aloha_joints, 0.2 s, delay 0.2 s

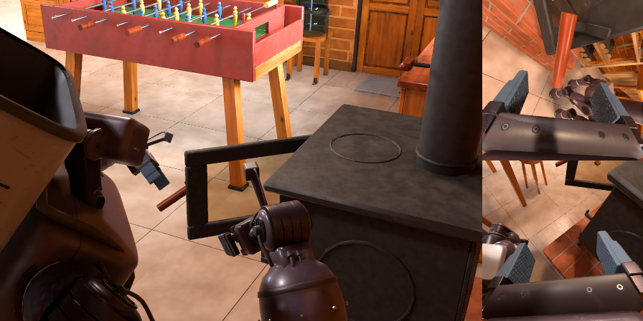R joints 77 37 -15 138 -98 85 -16, 530 -5 646, 0 83 -56, 96 16 24, 94. L joints 8 58 46 73 -67 97 -43, 484 671 417, 39 -71 -58, -37 -70 61, 94. Torso joints 81. Camera 216 -876 1236, 29 85 -44, 95 -32 1
[0.147, 1.013, 0.795, 1.278, -1.165, 1.691, -0.754, 1.00, 1.340, 0.650, -0.266, 2.406, -1.707, 1.481, -0.285, 1.00, 0.081]

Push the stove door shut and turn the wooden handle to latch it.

[0.179, 1.031, 0.742, 1.234, -1.164, 1.724, -0.771, 1.00, 1.340, 0.651, -0.265, 2.406, -1.706, 1.480, -0.285, 1.00, 0.081]
